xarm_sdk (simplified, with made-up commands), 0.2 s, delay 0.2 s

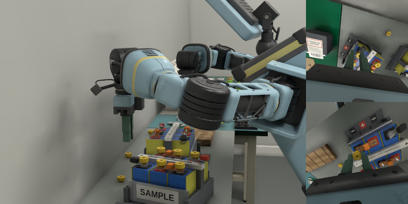R 426 -63 164, 0 0 -100, 8 100 0, 25. L 456 404 203, 0 0 -100, 18 -98 0, 16. Base. Camera -34 1432 511, 37 -91 -18, -93 -37 -2
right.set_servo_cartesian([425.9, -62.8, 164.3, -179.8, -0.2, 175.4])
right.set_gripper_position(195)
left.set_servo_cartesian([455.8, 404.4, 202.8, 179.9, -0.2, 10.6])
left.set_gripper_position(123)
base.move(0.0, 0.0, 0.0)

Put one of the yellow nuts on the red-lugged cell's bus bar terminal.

right.set_servo_cartesian([427.4, -55.7, 161.1, -180.0, 0.3, 177.7])
right.set_gripper_position(0)
left.set_servo_cartesian([455.6, 404.0, 202.6, 179.9, -0.2, 10.6])
base.move(-0.1, -0.1, 0.0)
